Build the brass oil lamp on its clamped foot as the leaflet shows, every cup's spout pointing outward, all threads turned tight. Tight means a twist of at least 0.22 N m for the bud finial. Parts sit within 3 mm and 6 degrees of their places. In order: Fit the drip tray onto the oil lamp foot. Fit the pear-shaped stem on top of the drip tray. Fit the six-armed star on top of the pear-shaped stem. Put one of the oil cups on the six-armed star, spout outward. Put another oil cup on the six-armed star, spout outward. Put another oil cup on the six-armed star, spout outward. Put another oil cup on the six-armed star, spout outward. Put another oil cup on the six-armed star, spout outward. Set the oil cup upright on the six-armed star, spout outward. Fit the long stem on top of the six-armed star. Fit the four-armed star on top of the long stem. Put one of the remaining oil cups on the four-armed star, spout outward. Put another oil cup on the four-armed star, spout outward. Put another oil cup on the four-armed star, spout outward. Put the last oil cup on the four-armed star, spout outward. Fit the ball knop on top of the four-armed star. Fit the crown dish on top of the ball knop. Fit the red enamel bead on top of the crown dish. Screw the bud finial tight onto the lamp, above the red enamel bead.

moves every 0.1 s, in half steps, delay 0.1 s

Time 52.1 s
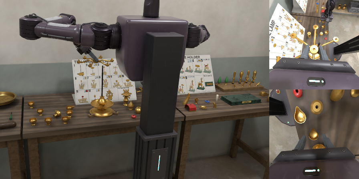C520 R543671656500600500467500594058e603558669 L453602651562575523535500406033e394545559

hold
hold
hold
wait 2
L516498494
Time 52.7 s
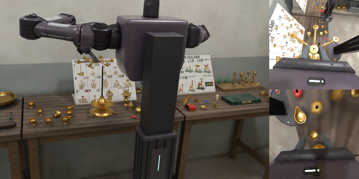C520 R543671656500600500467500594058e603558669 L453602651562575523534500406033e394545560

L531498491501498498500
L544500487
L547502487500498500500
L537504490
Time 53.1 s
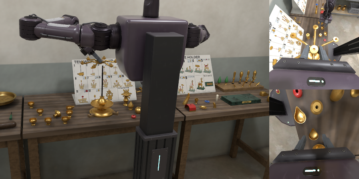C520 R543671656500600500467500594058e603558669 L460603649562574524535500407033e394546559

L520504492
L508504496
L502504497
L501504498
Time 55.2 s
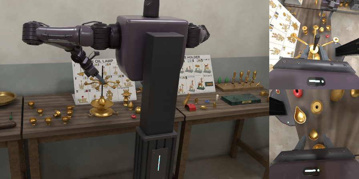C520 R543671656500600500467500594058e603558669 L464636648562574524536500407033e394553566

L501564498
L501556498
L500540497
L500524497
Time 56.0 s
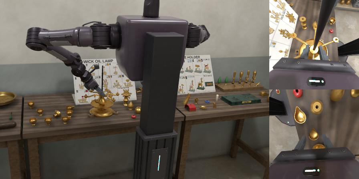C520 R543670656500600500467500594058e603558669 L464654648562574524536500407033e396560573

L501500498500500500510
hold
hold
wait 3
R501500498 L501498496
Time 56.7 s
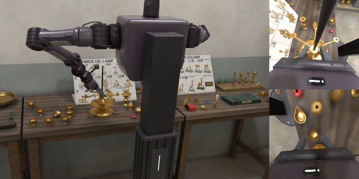C520 R543671656500600500467500594058e603558669 L464654648562574524536500407043e396560573

R507510497 L491486491
R511522498500502500500e509522494 L480474490
R508528499e511534491 L468470487499498504500e495478477
R506530499 L454470482497494508500
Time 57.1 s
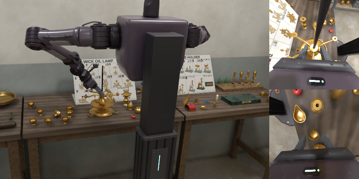C520 R544673656500600500467500594058e604560668 L462652647562574524536500407043e395559570

R503526500 L432478478494488515500
R501518498500500500473 L411490473488482523514
R500508497 L395498469483476530500
R501502498 L382502465481472533500
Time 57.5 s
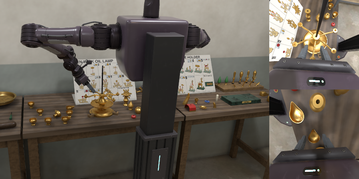C520 R545679656500600500467500595058e604564667 L447647643551582525544500410043e394554560

L378506464478472534500
L378510464476470534500
L381512467474470533500
L387512468473472530500e499490526
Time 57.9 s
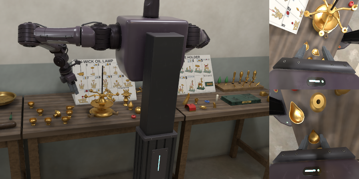C520 R545679656500600500467500595039e604565667 L420649635524595519563500422057e394552554

L404510473477476525500e497492532
R501500498 L423508477480480520500e498494530
L447506482485486514500
L468502487489492509500
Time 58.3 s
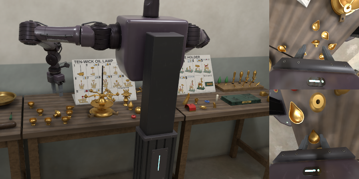C520 R545679656500600500467500595039e604564667 L399651629504600505576500435057e394551558

L487500493
L497498498
hold
hold
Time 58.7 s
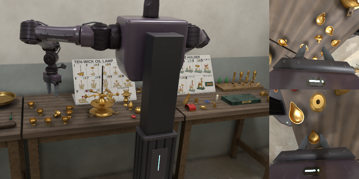C520 R545679656500600500467500595039e604565667 L394652628500600500578500438057e394551561

hold
hold
R500482500500504500500
R496464502500510500500
R484452506500530500500
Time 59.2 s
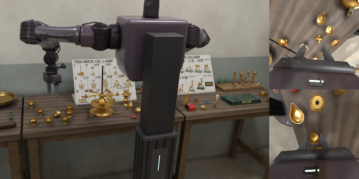C520 R544677657500600500470500595039e604564667 L394652628500600500578500438057e394551561

R471446509500550500500
R459446512500566500500
R454454516500576500500
R452460515500580500500
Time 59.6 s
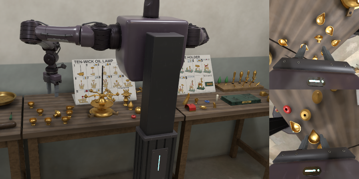C520 R537665659500600500511500599039e603561668 L394652628500600500578500438057e394551561

R451462514500582500500e458498514
R449466513500582500500e455498515
R446468513500582500500e451496514
R447470512500582500500e448484514
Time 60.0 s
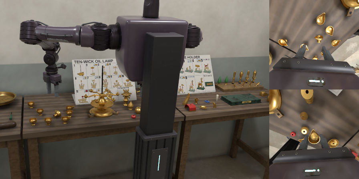C520 R525658663500600500567500574039e594561671 L394652628500600500578500438057e394551561

R446472510500582500500e446478513
R445474508500582500500e443474511
R444474506500582500500e440470508
R443476504500582500500e438478505
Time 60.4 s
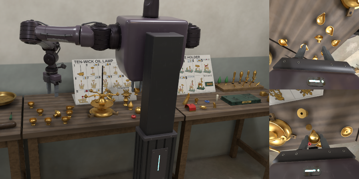C520 R513652665500600500598500521039e582557674 L394652628500600500578500438057e394551561

R443478501500582500500e438478500 Le498500506
R442480495502582501500e437484499
R439482488502582501500e436486496
R440482484499582502500e433476491 Le499502504
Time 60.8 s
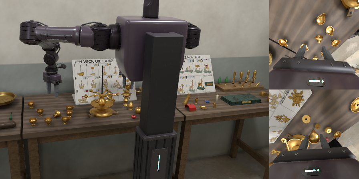C520 R499648665500600500591500459039e569552674 L394652628500600500578500438057e394551560

R440482481499580502500e435472488
R445486480500574500500e437482485 Le500492510
R452488481500566500500e443486484
R465490487499550502500e461486486
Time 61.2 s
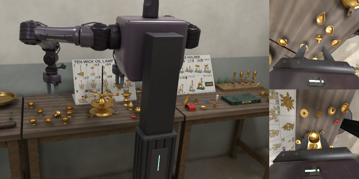C520 R486644661500600500554500416039e555547672 L394652628500600500578500438057e394551560

R480494490499532502500e477496491
R492496494500516500500e488502496
hold
hold
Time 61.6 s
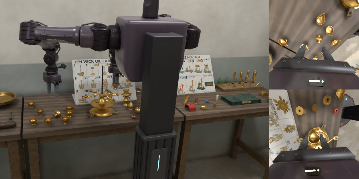C520 R481643660500600500535500406039e549545670 L394651628500600500578500438057e394551560

R504500498
hold
hold
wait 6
R516500492
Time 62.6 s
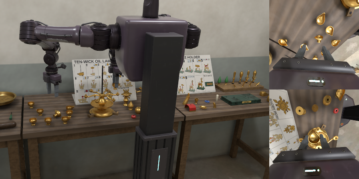C520 R481643659500600500535500406039e549545670 L394652628500600500578500438057e394551561

R526504481
R524508483
R517510487
R509508494
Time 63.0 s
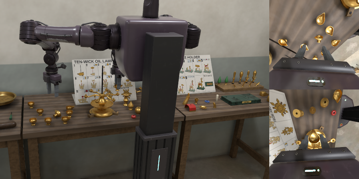C520 R485645657500600500535500406039e552546671 L394652628500600500578500438057e394551561

R504508498
R503508500
R501510498
R503510500
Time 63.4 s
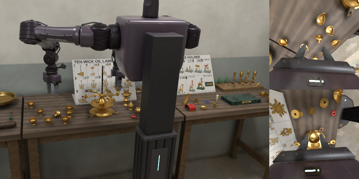C520 R486647656500600500535500406039e552547671 L394652628500600500578500438057e394551561

R502510501
R502506501
R503502500
hold
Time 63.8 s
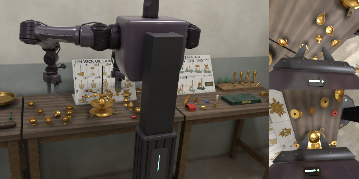C520 R485649657500600500535500406039e551549671 L394652628500600500578500438057e394551561

hold
R504498498502502501510
R504498498500502500509
R503498500500500500500
hold
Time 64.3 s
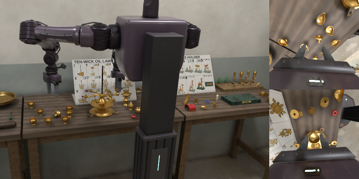C520 R486649657500600500534500406041e552549671 L394652628500600500578500438057e394551561

R501496498 L504500501
R501482498 L516508509
R506468499 L530516519
R523470502500502500500 L552530537502498501500
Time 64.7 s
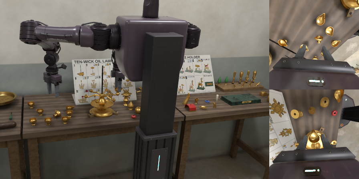C520 R485648657500600500534500406048e552548671 L395653629500600500578500438057e394551562

R545480505500504500500 L569544552
R576498510500508500500e566490515 L574550558
R602514512500510500509e586496515 L568550553
R620522515500510500500e603504510 L547546534
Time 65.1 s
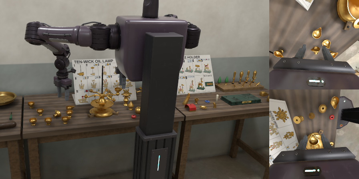C520 R495644658500600500531500405048e561545673 L408662639500600500579500438057e396554576

R626526514500512500500e612510502 L524536515
R618524511500512500500e606508493 L507518500
R603520510500510500500
R577514509500508500500 L500498497
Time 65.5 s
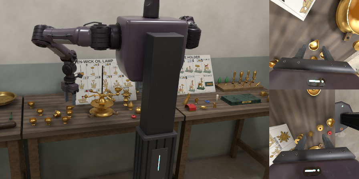C520 R521650661499600500523500403057e586546674 L414670644500600500579500438057e398559584

R549510503
R523506502
R507502500
hold
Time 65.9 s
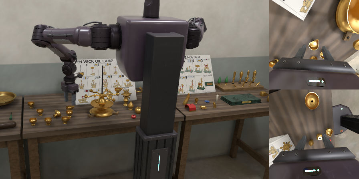C520 R533652663499600500519500402057e598547671 L414670644500600500579501438057e398558584

R501498498 L501498498
hold
hold
R501498498500502500500
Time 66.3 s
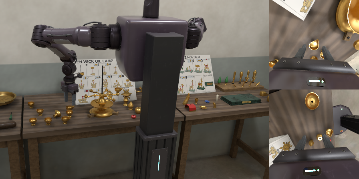C520 R533652663499600500519500402057e598547671 L414670644500600500579501438057e398558584

hold
hold
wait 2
L498510496500502500500
L495522494
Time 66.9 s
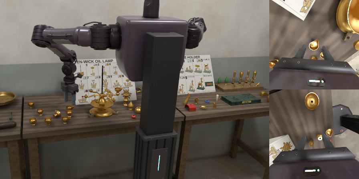C520 R533652663500600500519500402057e598547671 L414670644500600500579501438057e398558584

L497530493
L500532497499502502500
L501526498
R503500500 L501518498500500500500
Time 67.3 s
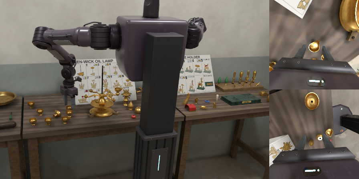C520 R533652663500600500519500402057e598547671 L413677643500600500578500437057e399561586

hold
hold
L501498498500500500473
hold
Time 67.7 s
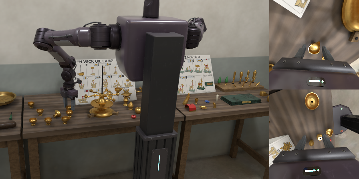C520 R533652663500600500519500402057e598547671 L413679643500600500578500437057e400563587

hold
hold
hold
hold
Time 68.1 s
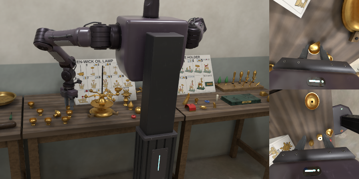C520 R533652663500600500519500402057e598547671 L413679643500600499578500437036e400563587

hold
L501498498500500500492
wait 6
L501484498500498500500
L504466501500492500500
L513446507502480501500
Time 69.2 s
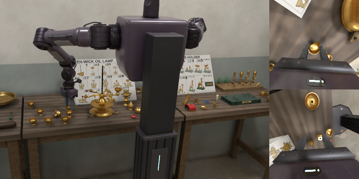C520 R533652663500600500519500402057e598547671 L413677643500600499579500438036e400562586

L525434513502464501500e497476500
L535428520500446500500e502478514
L543430526498432499500
L546432528498424499500
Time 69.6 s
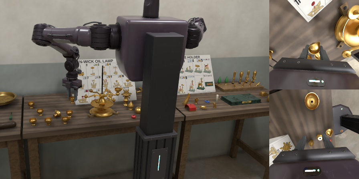C520 R533652663500600500519500402057e598547671 L419663647500600500594500467036e399557585

L547436527500422500500
L549440525500424500500
L549446525500424500500e514482535
L549454525500422500500e517468544
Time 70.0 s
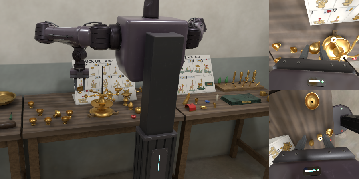C520 R533652663500600500519500402057e598547671 L429649653500600500597500525036e400556589

Re498502499 L549464525500422500500e524458549
L549476528500424500500e528460550
L547486527500424500500e533476551
L543494526500430500500e527492541
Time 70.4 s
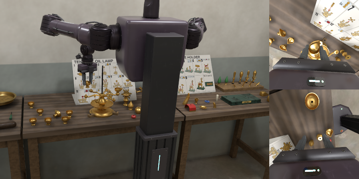C520 R533652663499600500519500402057e598547671 L439643660500600500566500575036e405547599

L538502522500440500500e523506534
L528502515500454500500e519504528
L519500508500470500500e516496522
L509500504503486500500e512490514
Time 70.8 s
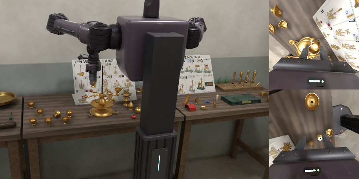C520 R533652663499600500519500402057e598547671 L447643664500600499531501595036e410547606

hold
hold
L501498496500500500500
hold
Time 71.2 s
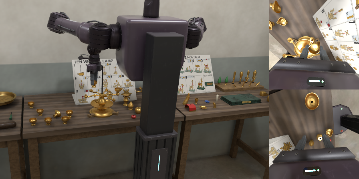C520 R533652663499600500519500402057e598547671 L447643665500600500527500596036e411545607

hold
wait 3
L489502495
L479506492500498500500
L480510490
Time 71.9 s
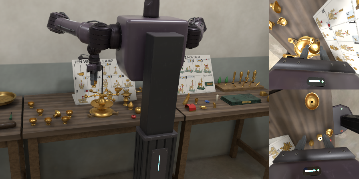C520 R533652663499600500519500402057e598547671 L447644664500600500527500596036e410545606

L487512493
L495510497
L500508497
L502508497
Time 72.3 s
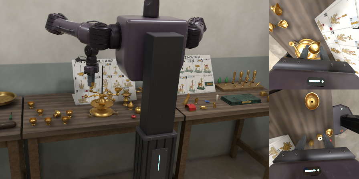C520 R533652663500600500519500402057e598547671 L443646663500600500526500596036e409547605

L501508498
L501510498
L501510498
L501506498
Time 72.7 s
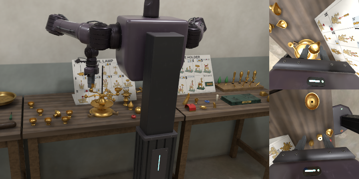C520 R533652663499600500519500402057e598547671 L443649663500600500526500596036e409548605

hold
hold
L500500497500500500512
hold
hold
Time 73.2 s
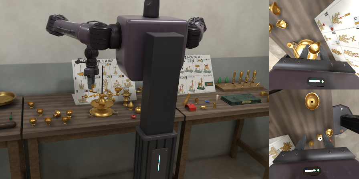C520 R533652663499600500519500402057e598547671 L443650663500600500527500596036e410548606

hold
hold
L502498497
R500504490 L502490497
R499512477500504500500 L501474498
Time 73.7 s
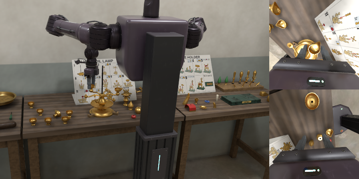C520 R533652663499600500518500402057e598547671 L443650663500600500526500596048e409548606

R497524456500510500500 L495468494500496500500
R493540434500514500500 L485470487500488500500
R492550423501516498500 L466480476500476500500
R492552423501516498500 L450492464500466500500
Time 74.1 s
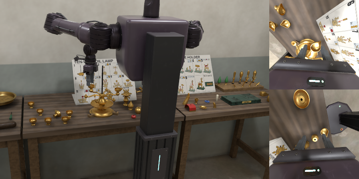C520 R532659652500600500510500401057e594552672 L441643662500600500520500598048e408546603

R492548440500512500500e462540505 L432502451500454500500
R496542465 L420508440500442500500
R500528486500502500500 L412514434500432500509e467508422
L407518431500428500500
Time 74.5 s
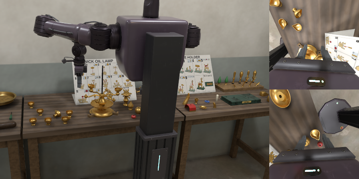C520 R531670641501600500503500400057e586561673 L425644650500600500481500598048e400547589

L405518430500428500500
L410520430500428500500
L419518437500436500500
L436516449500448500500
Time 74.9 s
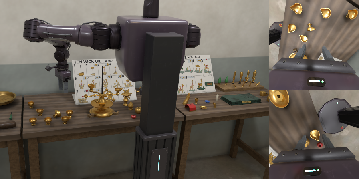C520 R531670641501600500503500400057e585562673 L404649635500600500432500573057e395550570

L454512462499460502500
L469506475499474502500
R503500500 L483502486500486500500
L495498494500494500500
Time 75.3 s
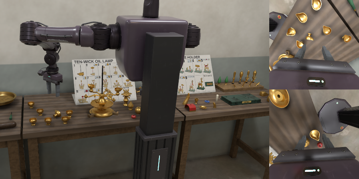C520 R531670641501600500503500400057e585562673 L394652628500600500415500553057e394552561

hold
L503498500
hold
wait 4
R501512498499500502500
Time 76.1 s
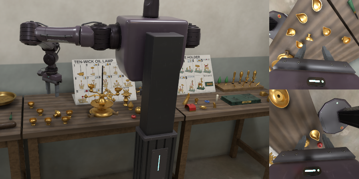C520 R531670641501600500503500400057e585562673 L394652628500600500414500551057e394552560

R501526496
R502532497
R502532497
R501526498
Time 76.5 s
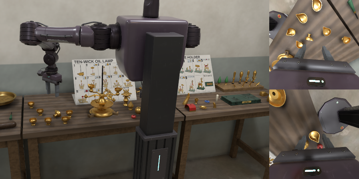C520 R530675641500600500503500400057e585565672 L394652628500600500414500551057e394552560

R501518498
R503508500
hold
hold
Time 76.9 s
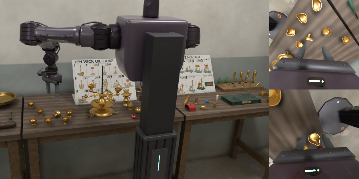C520 R530679641500600500503500400057e584568672 L394652628500600500414500551057e394552560

R501500498502498501473
hold
R501500498499500502500
hold
